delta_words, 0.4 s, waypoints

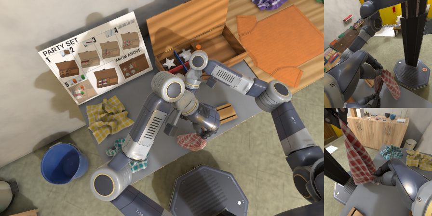R 106 804 229, 34 82 -46, -83 4 -55, 0, tips 14 41 126, 25 49 125, 5 50 127, -10 43 56, -22 42 51. L 125 654 130, 5 97 -22, -97 10 21, 0, tips 14 -41 125, 24 -50 126, 7 -50 127, -10 -43 56, -22 -42 51. Base. Camera 946, -1 95 32, 100 1 0

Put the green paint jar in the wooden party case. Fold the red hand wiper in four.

R left 25 up 14 away 21 tipaway 5 tipleft 5 open 1t503520492i497491497m500489494r500500500l501499501 L left 1 down 8 tipaway 3 ccw 11 tipleft 1t502482494i497509497m498510495r500500500l500500500 B500500500
